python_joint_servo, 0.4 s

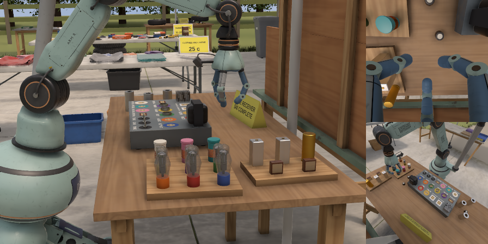R joints 16 19 79 4 72 -75, 502 -138 171, -1 1 -100, 53 85 0, 44, tips 0 -34 146, 24 14 145, -24 14 145. Torso joints 148. Base. Camera 188 -1429 459, 13 96 -26, 99 -14 -2
arm.servo_j([0.280, 0.333, 1.374, 0.062, 1.255, -1.308])
arm.gripper.move(0.044)
arm.move_thumb(0.000, -0.034, 0.146)
arm.move_index(0.024, 0.014, 0.145)
arm.move_middle(-0.024, 0.014, 0.145)
torso.move(0.148)
base.move(0.000, 0.000, 0.000)

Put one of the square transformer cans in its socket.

arm.servo_j([0.416, 0.522, 1.094, 0.085, 1.349, -1.309])
arm.gripper.move(0.053)
arm.move_thumb(0.000, -0.035, 0.147)
arm.move_index(0.030, 0.017, 0.147)
arm.move_middle(-0.030, 0.017, 0.147)
